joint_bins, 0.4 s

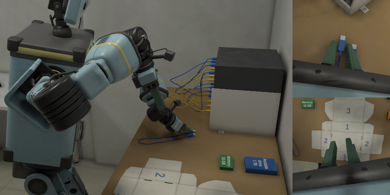R joints 145 69 -103 132 99 -91 62, 366 -301 1216, 38 -2 -92, -1 -100 1, 22. L joints 93 21 -124 97 24 -78 125, 542 162 865, 73 27 -63, 34 -94 0, 22. Torso joints 500. Base. Camera 279 -1239 1632, 4 92 -39, 100 -5 -2

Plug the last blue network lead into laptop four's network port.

128 128 128 128 128 128 128 51 128 128 127 128 128 128 128 0 128 128 128 128
